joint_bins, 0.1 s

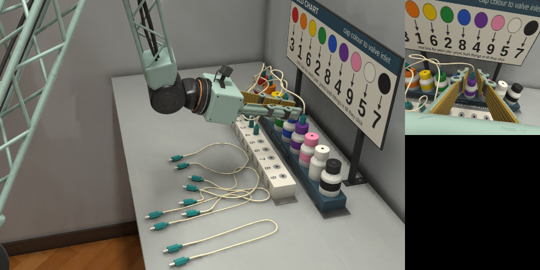R joints 47 36 130 -134 62 -11, 431 -745 1025, 2 -96 -30, -100 -2 0, 26. Torso joints 37. Base. Camera -559 -277 1630, 82 -19 -54, -24 -97 -1

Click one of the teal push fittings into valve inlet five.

127 120 125 140 107 113 38 128 128 128 128
